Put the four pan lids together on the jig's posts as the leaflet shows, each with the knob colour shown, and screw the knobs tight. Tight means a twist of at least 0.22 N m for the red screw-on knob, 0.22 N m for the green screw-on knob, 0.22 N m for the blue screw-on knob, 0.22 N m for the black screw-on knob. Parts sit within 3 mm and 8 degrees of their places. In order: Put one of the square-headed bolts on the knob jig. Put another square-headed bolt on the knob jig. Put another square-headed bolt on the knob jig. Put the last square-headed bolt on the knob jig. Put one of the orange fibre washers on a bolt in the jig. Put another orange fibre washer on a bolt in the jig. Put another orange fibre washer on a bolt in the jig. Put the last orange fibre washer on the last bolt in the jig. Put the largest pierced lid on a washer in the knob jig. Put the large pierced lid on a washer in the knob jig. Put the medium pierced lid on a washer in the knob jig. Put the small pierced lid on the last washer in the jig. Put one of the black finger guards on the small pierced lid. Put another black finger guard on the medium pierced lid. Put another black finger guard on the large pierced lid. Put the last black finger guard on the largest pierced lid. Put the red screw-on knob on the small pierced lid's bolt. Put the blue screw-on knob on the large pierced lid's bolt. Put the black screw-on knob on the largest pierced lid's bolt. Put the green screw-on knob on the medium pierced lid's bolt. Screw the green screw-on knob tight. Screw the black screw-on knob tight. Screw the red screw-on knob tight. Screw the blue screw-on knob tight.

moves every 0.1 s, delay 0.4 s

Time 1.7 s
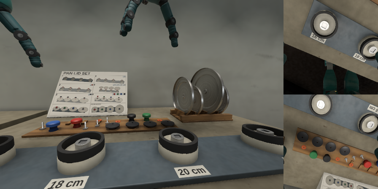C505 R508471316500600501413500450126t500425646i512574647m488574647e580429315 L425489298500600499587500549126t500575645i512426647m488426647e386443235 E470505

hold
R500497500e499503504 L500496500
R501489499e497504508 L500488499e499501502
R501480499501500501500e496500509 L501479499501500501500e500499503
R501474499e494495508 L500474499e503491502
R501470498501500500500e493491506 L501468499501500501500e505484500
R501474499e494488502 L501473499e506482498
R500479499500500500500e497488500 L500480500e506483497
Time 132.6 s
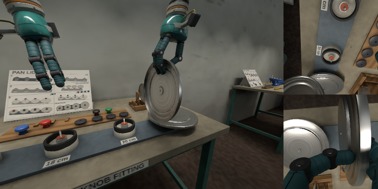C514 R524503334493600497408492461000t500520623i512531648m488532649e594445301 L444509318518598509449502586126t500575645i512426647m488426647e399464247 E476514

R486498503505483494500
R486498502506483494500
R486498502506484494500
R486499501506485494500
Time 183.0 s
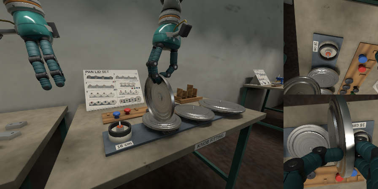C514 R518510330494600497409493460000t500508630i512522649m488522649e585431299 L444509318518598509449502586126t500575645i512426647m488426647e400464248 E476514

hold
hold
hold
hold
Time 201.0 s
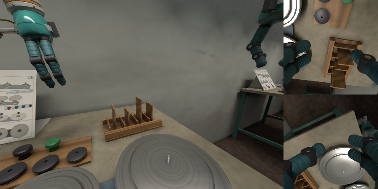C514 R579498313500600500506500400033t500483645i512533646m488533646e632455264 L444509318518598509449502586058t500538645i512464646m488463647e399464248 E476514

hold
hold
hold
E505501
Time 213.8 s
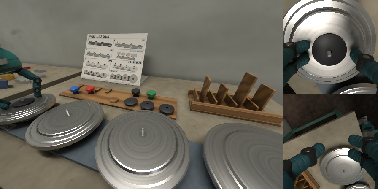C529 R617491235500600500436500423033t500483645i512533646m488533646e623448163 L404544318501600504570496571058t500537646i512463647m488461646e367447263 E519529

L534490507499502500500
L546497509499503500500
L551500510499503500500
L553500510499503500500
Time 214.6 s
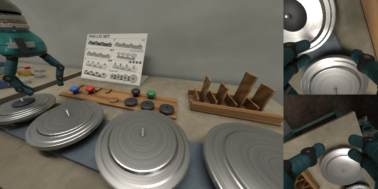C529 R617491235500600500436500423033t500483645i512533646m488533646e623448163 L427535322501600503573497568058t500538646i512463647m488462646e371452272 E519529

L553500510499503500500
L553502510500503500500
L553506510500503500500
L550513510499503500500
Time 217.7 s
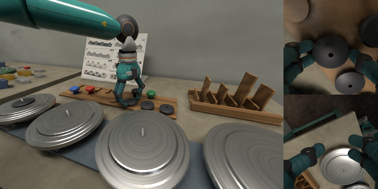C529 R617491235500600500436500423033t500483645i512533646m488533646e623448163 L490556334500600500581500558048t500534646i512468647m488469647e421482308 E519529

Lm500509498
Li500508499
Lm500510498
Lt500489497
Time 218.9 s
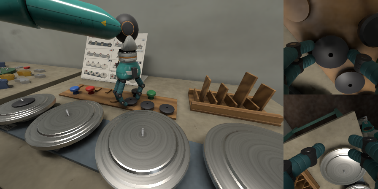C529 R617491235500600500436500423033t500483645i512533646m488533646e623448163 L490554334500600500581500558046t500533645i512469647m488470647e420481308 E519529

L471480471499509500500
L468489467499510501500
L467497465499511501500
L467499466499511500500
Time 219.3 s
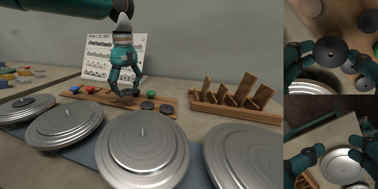C529 R617491235500600500436500423033t500483645i512533646m488533646e623448163 L486542330501600501583499555046t500533645i512469647m488470647e414475307 E519529

L467500466499511500500
L467501466500511500500
L469503468500510500500e472485476
L472505472499509501500e476486478
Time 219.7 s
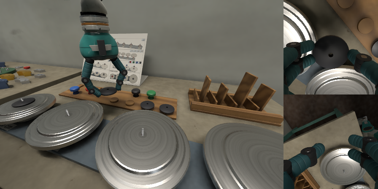C529 R617491235500600500436500423033t500483645i512533646m488533646e623448163 L472536316500600501591499542046t500533645i512469647m488470647e399469301 E519529

L479506479499507501500e483491483
L488505487500505500500
L495503494
L498501499
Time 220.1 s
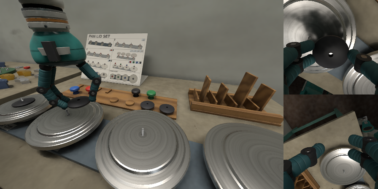C529 R617490235500600500436500423033t500483645i512533646m488533646e623448163 L458536302501600501596499526046t500533645i512469647m488470647e384463290 E519529

hold
hold
hold
L500501502
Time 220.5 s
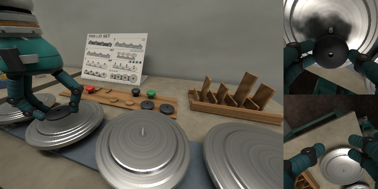C529 R617490235500600500436500423033t500483645i512533646m488533646e623448163 L451538295501600501598499519046t500533645i512469647m488470647e379460285 E519529

L499501504
L499501505
L499501506
L499502506
L498502505
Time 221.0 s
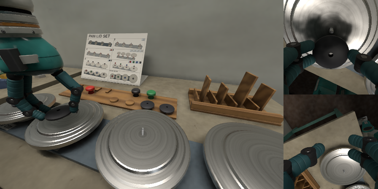C529 R617490235500600500436500423033t500483645i512533646m488533646e623448163 L451538295500600500598500519046t500533645i512469647m488470647e379460285 E519529

L498501505
L499501505
L499501505
L499501505
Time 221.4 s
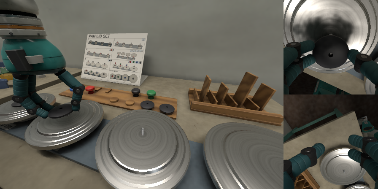C529 R617490235500600500436500423033t500483645i512533646m488533646e623448163 L451539298500600500598500519046t500533645i512469647m488470647e379461285 E519529

L498501505
L499502505
L499503504
L500505501
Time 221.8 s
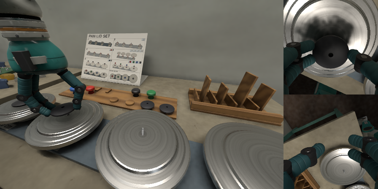C529 R617490235500600500436500423033t500483645i512533646m488533646e623448163 L450539300500600500598500519046t500533645i512469647m488470647e379461285 E519529

L500506500
L500505500
L500505500
L500506500
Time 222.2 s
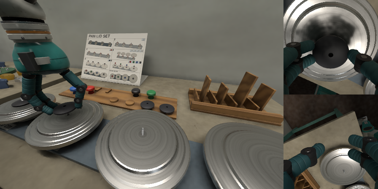C529 R617490235500600500436500423033t500483645i512533646m488533646e623448163 L450540302500600500598500519046t500533645i512469647m488470647e379461285 E519529

L500505500
hold
hold
hold
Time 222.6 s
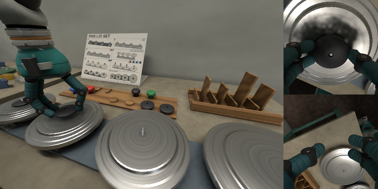C529 R617490235500600500436500423033t500483645i512533646m488533646e623448163 L450543302500600500598499519046t500533645i512469647m488470647e379463286 E519529

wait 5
Lt500494499i500504499m500505499
Lt500499500i500501500m500501500
Lt500501500i500499500m500499500
Lt500502500i500497500m500497500
Lt500503500i500496500m500496500
Lt500504500i500495500m500493500
Lt500503500m500493500
Lm500494500
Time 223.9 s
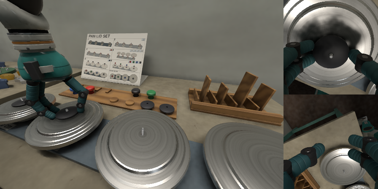C529 R617490235500600500436500423033t500483645i512533646m488533646e623448163 L450544302500600500598500519049t500535646i512468647m488469647e379463286 E519529

Lm500496500
hold
Lm500501500
hold
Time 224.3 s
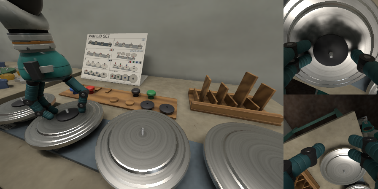C529 R617490235500600500436500423033t500483645i512533646m488533646e623448163 L450544302500600500598500519057t500538646i512464647m488463647e379463286 E519529

L500497500
L500490500m500502500
L503483501m500501500
L508478503500499500500
L517480508500498500500
L531488514499497500500
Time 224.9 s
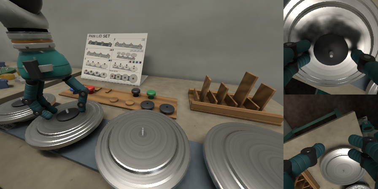C529 R617490235500600500436500423033t500483645i512533646m488533646e623448163 L450543302500600500598500519058t500538646i512463647m488462647e379463286 E519529

L541497519499497500500
L546500521500496500500
L548500521500496500500
L549499521501496500500
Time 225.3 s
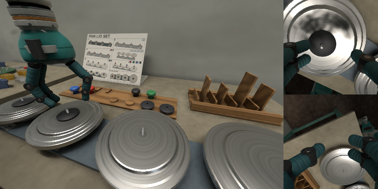C529 R617490235500600500436500423033t500483645i512533646m488533646e623448163 L455535305500600500598499521058t500538646i512463647m488463647e382461288 E519529

L548502522501495500500e547508522
L547506522500495500500
L546512521500496500500
L544521519501497499500
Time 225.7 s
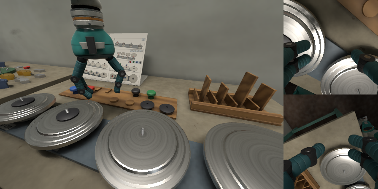C529 R617490235500600500436500423033t500483645i512533646m488533646e623448163 L475534313500600499596500526058t500538646i512463647m488463647e399469301 E519529

L536524516501497499500
L524519511
L514511507501499500500
L506505503501499499500
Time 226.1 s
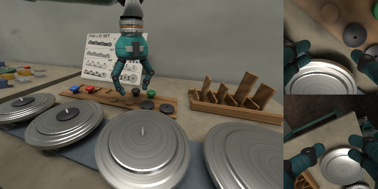C529 R617490235500600500436500423033t500483645i512533646m488533646e623448163 L496538323499600499594501533058t500538646i512463647m488463647e420473309 E519529

hold
hold
hold
L500503500
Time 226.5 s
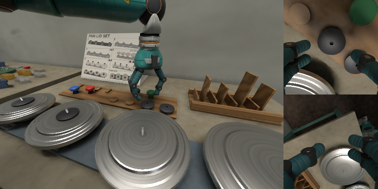C529 R617490235500600500436500423033t500483645i512533646m488533646e623448163 L506545327500600500594501535058t500538646i512463647m488463647e433478310 E519529

L500507500
L499515500
L499521501
L500520500
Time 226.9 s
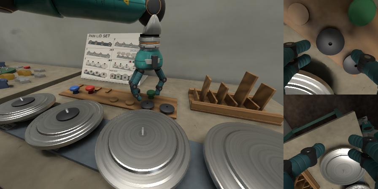C529 R617490235500600500436500423033t500483645i512533646m488533646e623448163 L506545327501600500593499536058t500538646i512463647m488463647e433479310 E519529

L500514500
L500507500
hold
hold
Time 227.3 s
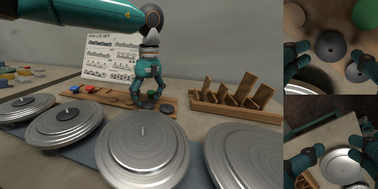C529 R617490235500600500436500423033t500483645i512533646m488533646e623448163 L506552327500600500593500536058t500538646i512463647m488463647e433482310 E519529

Lt500496500i500504500m500504500
Lt500490500i500505500m500510500
Lt500495500i500505500m500505500
Lt500495500i500505500m500505500
Lt500500499i500505500m500500499
Lt500498500i500501500m500502500
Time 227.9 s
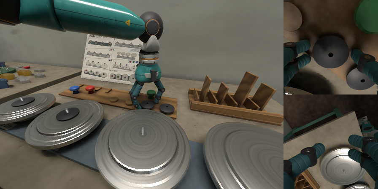C529 R617490235500600500436500423033t500483645i512533646m488533646e623448163 L506555327501600500593499536057t500538646i512464647m488463647e434484309 E519529

Lt500494499i500503499m500504499
Lt500489498i500505499m500507499
Lt500488497i500507498m500509498
hold
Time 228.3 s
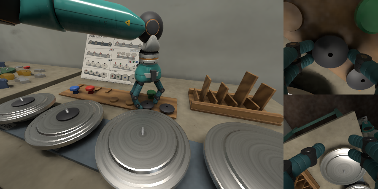C529 R617490235500600500436500423033t500483645i512533646m488533646e623448163 L506555327501600500593499536048t500534646i512469647m488468647e434484309 E519529

Li500508498
hold
hold
hold
L500499500
